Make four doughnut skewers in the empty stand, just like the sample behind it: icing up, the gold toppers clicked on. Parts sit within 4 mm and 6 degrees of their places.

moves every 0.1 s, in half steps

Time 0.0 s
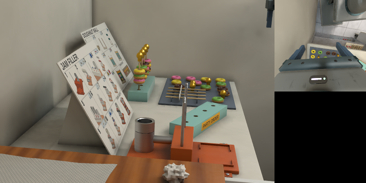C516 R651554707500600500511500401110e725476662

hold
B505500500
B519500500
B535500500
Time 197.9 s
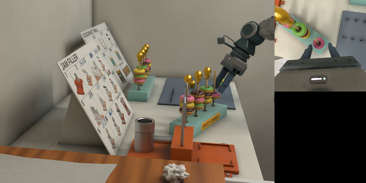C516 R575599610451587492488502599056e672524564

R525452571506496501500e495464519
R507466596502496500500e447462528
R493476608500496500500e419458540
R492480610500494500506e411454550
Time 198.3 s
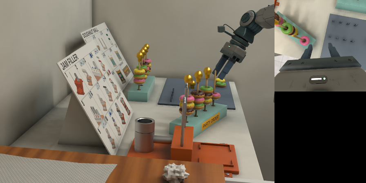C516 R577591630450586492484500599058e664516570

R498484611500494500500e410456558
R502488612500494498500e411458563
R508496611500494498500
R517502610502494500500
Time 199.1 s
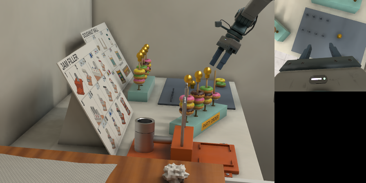C516 R583591672451586488476500597062e629501603

R540528602e432494607
R541530600500496500500e435500611
R541532598500496500500e439510614
R539536595500496500500e443518614
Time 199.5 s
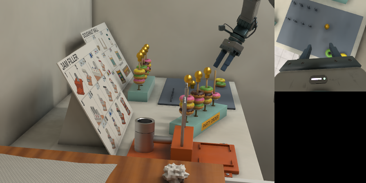C516 R591597693452586486473500596062e615501626

R534546578500496498500e447528603
R527554559e454536584
R515550533e465534553
R506538515502500500500e477526529
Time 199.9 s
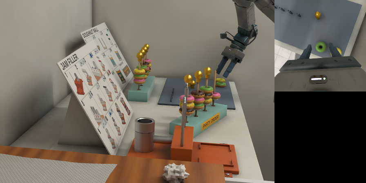C516 R596608706452587485471501596062e606507644

R502520502
hold
hold
hold
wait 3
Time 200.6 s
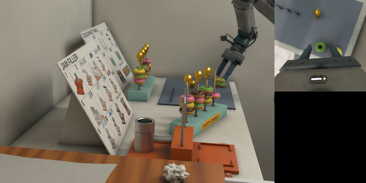C516 R597610706452587486471500596062e604509646

R498510500
R498524500
R498534498
R500536498
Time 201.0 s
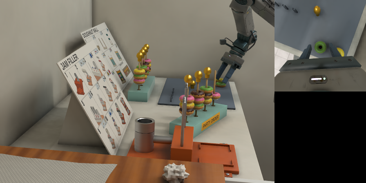C516 R596615706452587486471500596062e603511647

R500530500
R500522500
R500514498e489514502
R500506500e494510501
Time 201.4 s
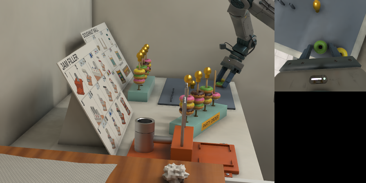C516 R596619706452587486471500596062e600515649

Re498504500
hold
R500500500500500500477
R500500500
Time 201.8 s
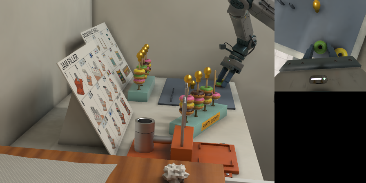C516 R596620706452587486471500596045e600515649

hold
hold
hold
hold
R490486496
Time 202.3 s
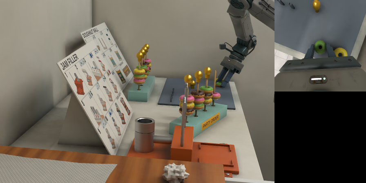C516 R596620706452587486471500596040e600515649

R479470491
R463448478
R456434460e540456427
R462430437500504500500e554450405
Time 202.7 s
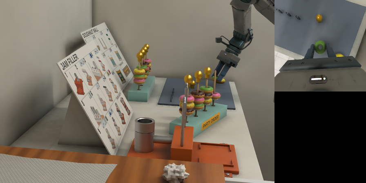C516 R591612703452587486471500596040e606508639

R473436415e570450394
R485444402500506502500e583454390
R492450397500506502500e591462389
R495454394500506500500e599472390
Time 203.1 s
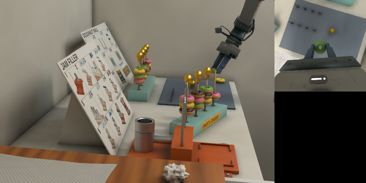C516 R586598683451587488475500597040e622499617

R493456392500506500500e603486389
R493456392500506500500e607500392
R495454394500506500500e608514394
R495454394500506502500e609528400
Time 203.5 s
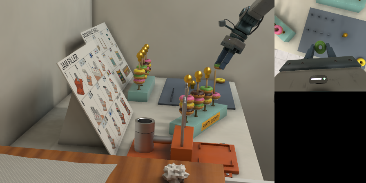C516 R585590663451587490479500598040e644498594

R495454392498504502500e608538408
R493456392498504500500
R493458392500506500500
R494466390500506500500
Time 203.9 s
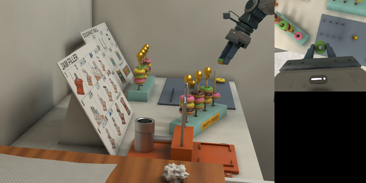C516 R584579638451587492484499599040e666508576

R496474388498504500500
R495484394498504500500
R495492404
R498498427500502500500
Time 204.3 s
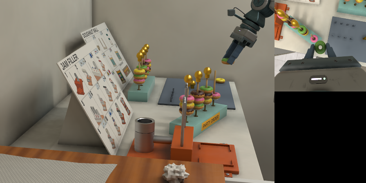C516 R583575616451587494487500599040e682518567

R497502453e525528484
R498502477
hold
hold
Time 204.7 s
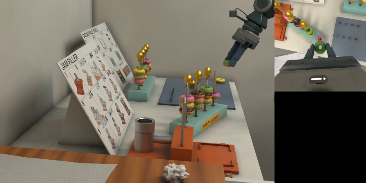C516 R583576610451587494487499599040e685522565

hold
hold
hold
hold
R484500499
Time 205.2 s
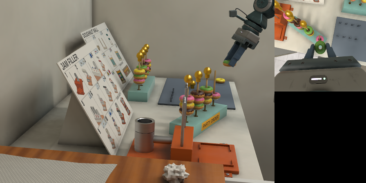C516 R583576610451587494487500599040e685522565

R468500497
R452500496
R448502496
R456510497
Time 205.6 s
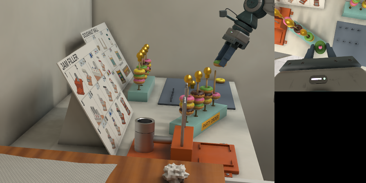C516 R573576609451587494487500599040e677521566

R470520497498502502500
R486530498e483516493
R498542500e489520490
R502558498496498499500e487518492
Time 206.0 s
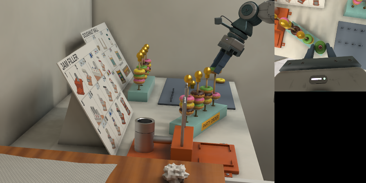C516 R571583608450587493488501599040e673524565

R502568498494498499500
R500568498494500497500
R500560498
R502544498498500500500
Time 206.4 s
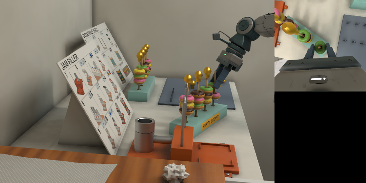C516 R571597608452587490488504599040e669527563

R502530500498500500500
R500514500e493510495
R500506500500500500516
hold
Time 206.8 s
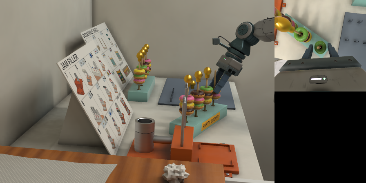C516 R571600608452587490488505599056e668529562

R500500500
hold
hold
hold
R510486502
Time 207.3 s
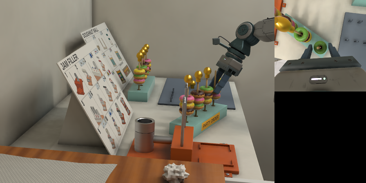C516 R571600608452587490488505599056e668529562

R523472508504500501500
R536454526506502501500
R539446549508506503500e533480509
R526456579506510503500e496478514
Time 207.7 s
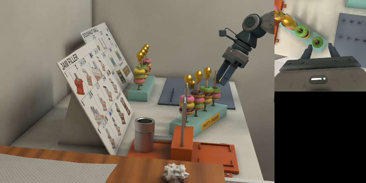C516 R576593611451587493489502599056e674525564

R508474603502512500506e452474519
R496484615500514498500e425468528
R495488619500516498500e417468535
R499488617500516500500e417468539
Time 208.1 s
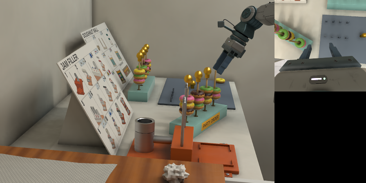C516 R578587635450587499499501600062e661518569

R501490618502514500500e416468545
R504494616502514500500e417470551
R510500615500516500500e418472558
R516506616500516500500e419476564
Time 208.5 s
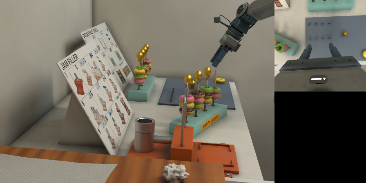C516 R578586659450587504510500600062e644512580

R520510615500516500500e422478570
R524514613500516500500e423480577
R529518612500516500500e424484581
R535524609502514500500
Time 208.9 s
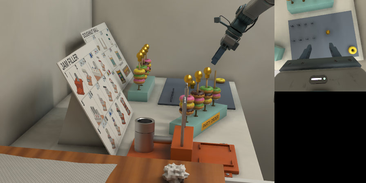C516 R582588680451587509519501598062e627507597

R540530606502514498500
R542532604500514498500e434498597
R542532604500514500500e435506603
R542534602500514500500e440512606
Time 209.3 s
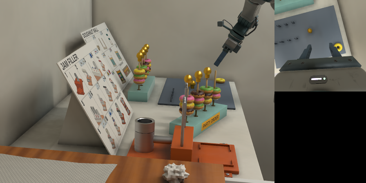C516 R590594702452587514529501596062e613507617

R543538598500514500500e446518607
R535548583500512500500e452526598
R526556563502510500500e457534580
R515550535e467534551
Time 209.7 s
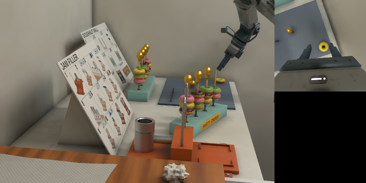C516 R598605723453586519538501592062e603512638

R508538513
R502520502
R500508500
hold
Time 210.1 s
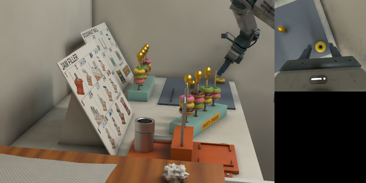C516 R599610724453586520539500592062e600515642

hold
hold
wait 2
R498510500
R498524502
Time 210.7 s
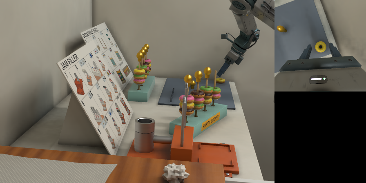C516 R599611724453586520539500592062e600516642

R498534502
R498534502
R500530500
R500522500e487522506
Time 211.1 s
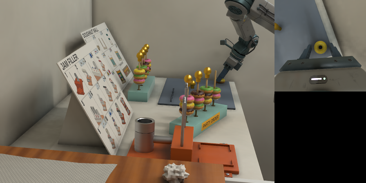C516 R599617725454586520539500592062e597520645

R500514500
hold
hold
R500500500
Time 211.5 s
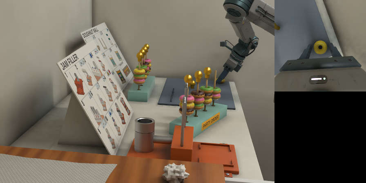C516 R599619725453586520539500592062e596522645

R500500500498500498477
hold
R500500500500500500500
hold
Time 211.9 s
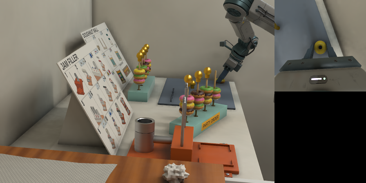C516 R599619725454587519539500592043e596522645

hold
hold
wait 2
R491488503
R481472507
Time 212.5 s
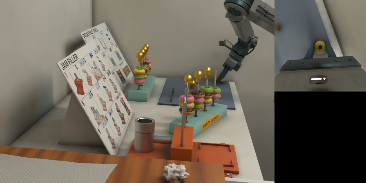C516 R598618725454587519539500592040e596522645

R465448502500498500500
R455432489500496500500e530460454
R461432455500492500500e538456427
R472442421500488500500e549456411
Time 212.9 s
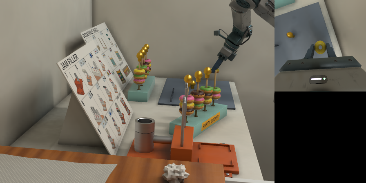C516 R590605719453587517535500594040e602514635

R484452400500486500500e558458402
R489460395500486500500e565464399
R491466393500486500500e571470400
R493466392500486500500e579476401
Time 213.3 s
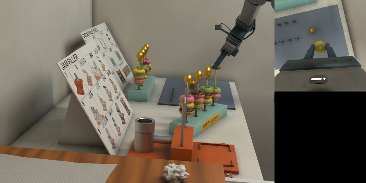C516 R588598700452587513527500596040e616506614

R493466392500486502500e584484404
R493466392500486502500e588492407
R493466392500484500500e592502409
R491464391498484500500e593510414
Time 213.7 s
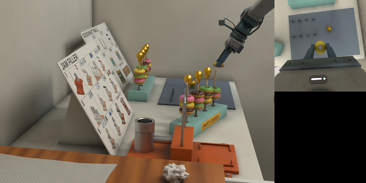C516 R587589675451587508515500599040e634504594

R493464392498486500500
R493464392500486500500
R493466392500484500500
R491466391500484500500
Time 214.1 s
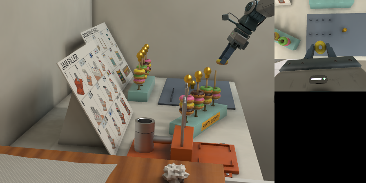C516 R585582652450587502505500600040e655508578

R493468392498486500500
R494468390498486500500e584536457
R494474390500486500500
R492482389500486500500
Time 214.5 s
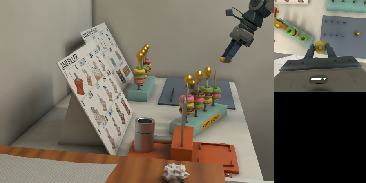C516 R584576629450587498495499600040e673516569

R493490395500488500500
R495496406498490500500
R497500429498492500500
R497502453
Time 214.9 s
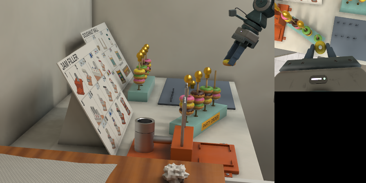C516 R583575611451587494489500599040e684522565

R498500477
R499500494500498502500
hold
hold
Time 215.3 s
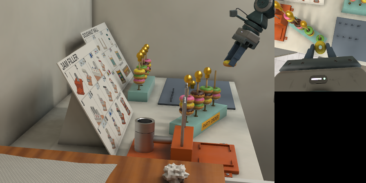C516 R583575610450586494488500599040e686523565

hold
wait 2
R486500500
R470500497e468502497
R454500497e456502497
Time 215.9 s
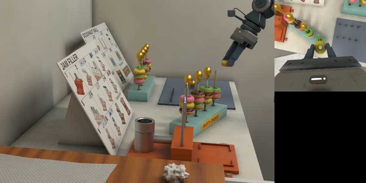C516 R581575610450586494488500599040e683522565

R450502494e451502500
R456504495
R468510497
R484522497
